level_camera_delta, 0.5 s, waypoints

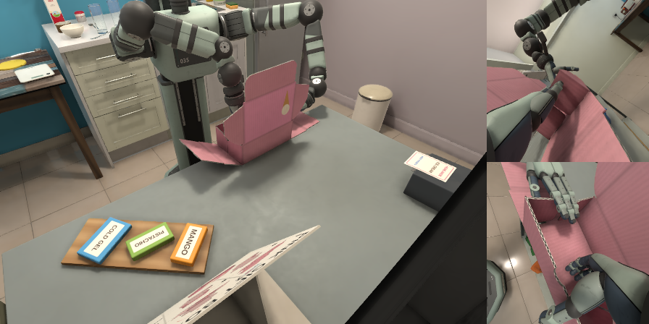R -30 528 782, -35 90 25, 75 43 -50, 74, tips 13 -8 103, 17 78 106, 4 80 105, -10 76 102. L 121 559 851, -40 84 -37, 64 55 54, 27, tips 46 -87 62, 18 -124 76, 4 -129 85, -11 -122 81. Base. Camera 1379, -2 65 76, 100 3 0

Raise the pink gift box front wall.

R492454497502499503505t499502501i500508499m500505500r500509500 L499518502506500496484t500500500i515515515m500500500r492513512 B500500500
